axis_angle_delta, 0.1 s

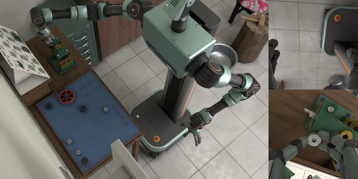R 481 -613 978, -1 0 -100, -49 87 1, 16, tips 0 -17 145, 12 17 145, -12 15 145. L 93 309 714, 0 0 -100, 0 -100 0, 126, tips 0 75 145, 12 -74 147, -12 -74 147. Base. Camera 757 542 2446, -30 -35 -89, -79 62 2

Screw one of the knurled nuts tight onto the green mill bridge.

right position: -0.1 0.1 0.0; rotation: 0.00 0.00 -1.00 29.6; gripper: 0.1; thumb: 0.0 1.1 -0.4; index: 0.0 -0.8 -0.2; middle: 0.0 -0.6 -0.2
left position: 0.0 0.0 0.0; rotation: -0.46 -0.88 -0.06 0.1
base: 0.0 0.0 0.0
